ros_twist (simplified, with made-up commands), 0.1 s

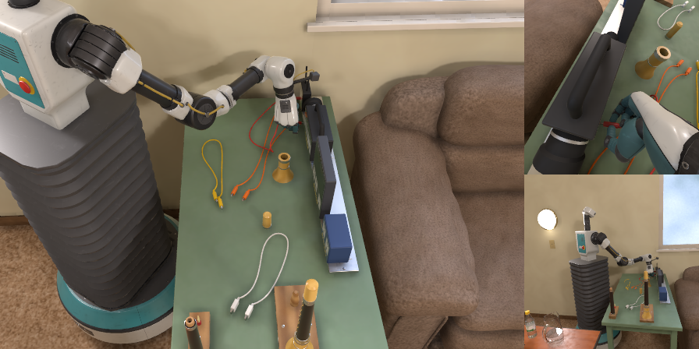R 501 -466 800, 49 -2 -87, -79 -43 -43, 0, tips 17 36 106, 19 55 108, 7 44 66, -10 41 59, -22 40 54. Base. Camera -580 -967 1922, 56 33 -76, 52 -86 1

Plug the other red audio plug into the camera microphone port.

twist: {linear: {x: 0.005, y: -0.010, z: 0.003}, angular: {x: 0.04, y: 0.03, z: -0.11}}
gripper: {position: 0.000}
thumb: {thumb_x: 0.007, thumb_y: 0.024, thumb_z: -0.025}
index: {index_x: 0.009, index_y: -0.015, index_z: -0.030}
middle: {middle_x: 0.000, middle_y: 0.000, middle_z: 0.000}
ring: {ring_x: 0.000, ring_y: 0.000, ring_z: 0.000}
little: {little_x: 0.000, little_y: 0.000, little_z: 0.000}
cmd_vel: {linear: {x: 0.000, y: 0.000}, angular: {z: 0.00}}
